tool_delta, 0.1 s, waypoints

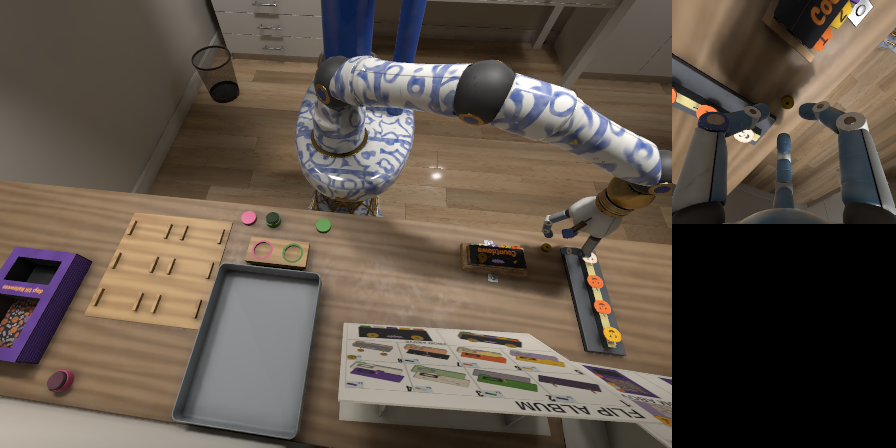R 526 674 318, 0 100 -1, 1 1 100, 39, tips 0 -27 146, 24 14 146, -24 13 146. Base. Camera 746, -2 88 48, 100 2 0

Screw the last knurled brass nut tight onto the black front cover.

R499506530500500476499t500500500i500500500m499501500
